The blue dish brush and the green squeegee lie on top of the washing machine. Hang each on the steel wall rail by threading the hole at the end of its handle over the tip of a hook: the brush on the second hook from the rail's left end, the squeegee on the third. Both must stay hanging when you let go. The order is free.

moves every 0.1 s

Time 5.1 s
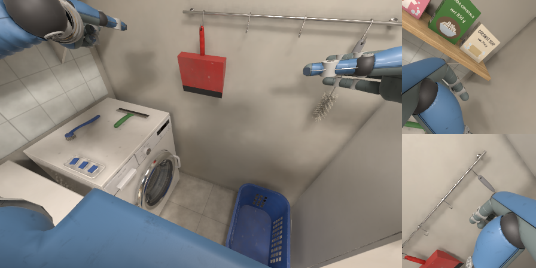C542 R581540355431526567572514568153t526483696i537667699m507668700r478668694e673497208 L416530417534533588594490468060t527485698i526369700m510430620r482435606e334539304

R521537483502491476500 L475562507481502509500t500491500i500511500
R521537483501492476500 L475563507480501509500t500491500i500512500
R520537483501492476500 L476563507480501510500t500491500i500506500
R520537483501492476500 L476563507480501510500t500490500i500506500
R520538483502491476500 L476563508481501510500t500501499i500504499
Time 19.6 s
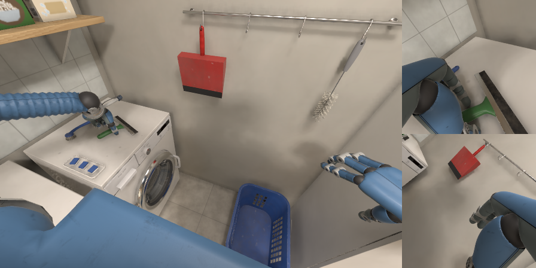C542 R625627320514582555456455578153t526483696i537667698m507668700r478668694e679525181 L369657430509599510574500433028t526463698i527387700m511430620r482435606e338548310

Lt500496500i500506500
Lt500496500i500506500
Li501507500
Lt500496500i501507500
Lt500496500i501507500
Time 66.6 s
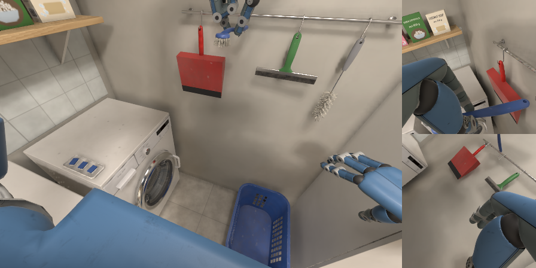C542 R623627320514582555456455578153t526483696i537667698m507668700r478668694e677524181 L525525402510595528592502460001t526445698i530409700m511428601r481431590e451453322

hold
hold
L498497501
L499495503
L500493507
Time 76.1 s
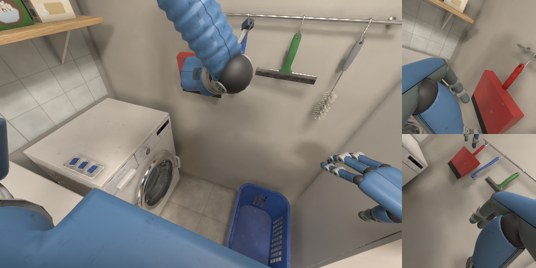C542 R624628320514582555456455578153t526483696i537667698m507668700r478668694e677525181 L509567407533552579593496463045t527474698i527376700m511430619r482435606e451455325

L498498499
hold
hold
hold
hold
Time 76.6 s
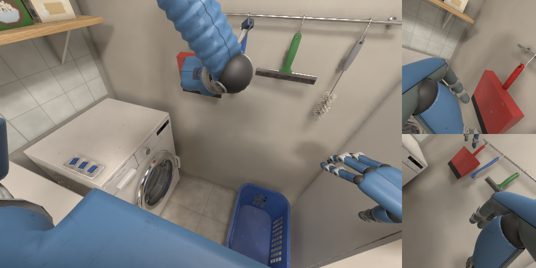C542 R624627320514582555456455578153t526483696i537667698m507668700r478668694e677525181 L509567407533552579593496463045t527474698i527376700m511430619r482435606e451455325

hold
hold
hold
hold
hold
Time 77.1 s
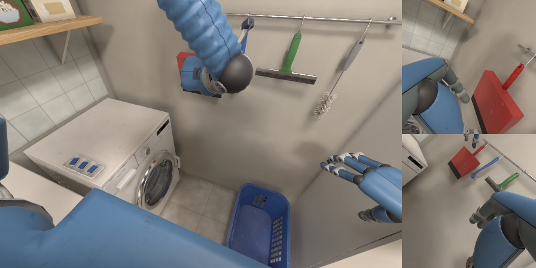C542 R624627320514582555456455578153t526483696i537667698m507668700r478668694e677525181 L509567407533552579593496463045t527474698i527376700m511430619r482435606e451455325

hold
hold
hold
hold
hold
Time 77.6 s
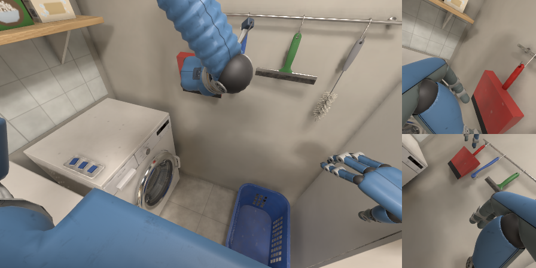C542 R624627320514582555456455578153t526483696i537667698m507668700r478668694e677525181 L509567407533552579593496463045t527474698i527376700m511430619r482435606e451455325

done
